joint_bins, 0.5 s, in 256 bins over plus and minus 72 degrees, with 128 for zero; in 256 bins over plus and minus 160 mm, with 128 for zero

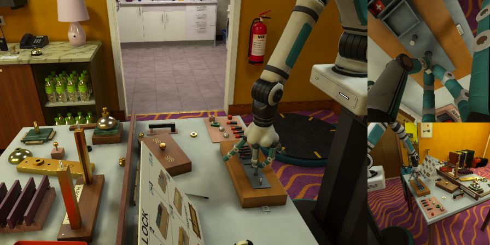R joints -29 38 111 -2 33 -60, 487 237 96, -1 -3 -100, -1 100 -3, 8, tips 0 -11 146, 99 -32 140, 7 10 147, -7 10 147, -99 -32 140. Torso joints 775. Base. Camera 810 996 662, -9 -88 -47, -99 11 -1

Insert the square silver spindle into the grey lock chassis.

128 130 128 128 127 128 0 128 128 128 128 128 128 128 128 128 128 128 128 128 128 128 128 128 128 128
